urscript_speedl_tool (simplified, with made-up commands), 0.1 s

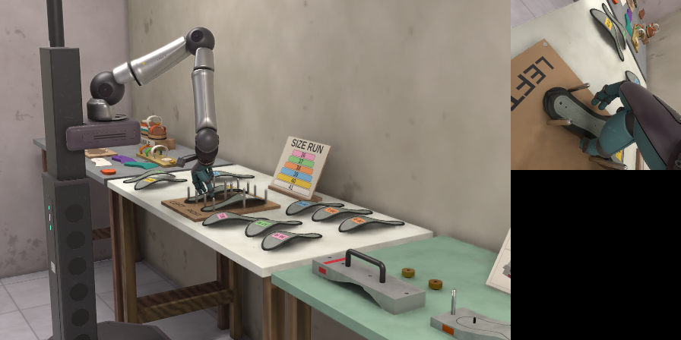R -171 562 2299, 28 95 17, -52 0 85, 58, tips 15 10 125, 24 84 126, 6 83 125, -10 41 64, -21 38 57. Base. Camera 601, 0 21 98, 100 0 0

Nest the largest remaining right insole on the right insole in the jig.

speedl(in_tool([-0.030, -0.001, -0.086, 0.00, 0.00, 0.00]), a=5)
rq_move(99)
set_thumb([0.000, 0.000, 0.000])
set_index([0.000, 0.000, 0.000])
set_middle([0.000, 0.000, 0.000])
set_ring([0.000, -0.001, 0.009])
set_little([-0.004, 0.003, 0.009])
set_base([0.000, 0.000, 0.00])
